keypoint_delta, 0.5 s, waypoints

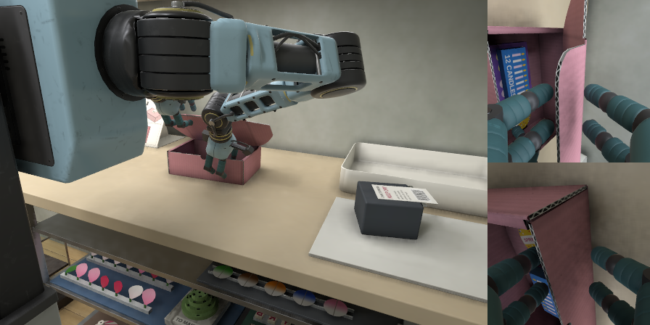R -58 319 896, -1 82 57, -42 52 -75, 38, tips 19 -27 131, 19 27 131, -19 27 131, -19 -27 131. L -165 179 933, 29 55 78, 19 -84 51, 25, tips 19 21 131, 19 -21 131, -19 -21 131, -19 21 131. Base. Camera 1223, 0 33 95, 100 -1 0

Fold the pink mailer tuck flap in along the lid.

R500500500494506490505493510t500508500i500494500m500492500r500508500 L500500500497512493503487508t500492500i500508500m500510500r500492500 B500500500
